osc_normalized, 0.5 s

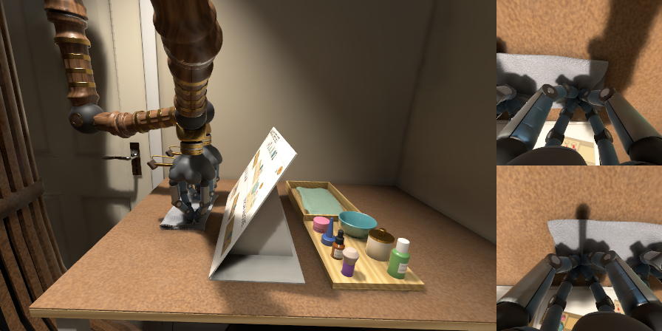R 464 -34 27, 0 1 -100, 81 59 0, 5, tips 0 -9 178, 14 1 176, -1 16 175, -12 5 178. L 490 110 26, 0 0 -100, -58 81 -1, 5, tips 0 11 177, 17 0 178, 1 -14 178, -14 0 178. Base. Camera 505 -675 349, 17 95 -27, 99 -17 4

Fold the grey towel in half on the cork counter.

[0.001, 0.002, -0.002, 0.000, 0.001, 0.014, 0.53, 0.000, -0.323, 0.117, 0.330, -0.001, 0.162, -0.004, 0.303, 0.162, -0.368, -0.006, 0.187, -0.001, 0.002, 0.005, -0.001, 0.002, 0.015, 0.52, 0.000, 0.303, 0.119, 0.333, -0.001, 0.173, -0.005, -0.367, 0.183, -0.365, 0.000, 0.183, 0.000, 0.000, 0.000]
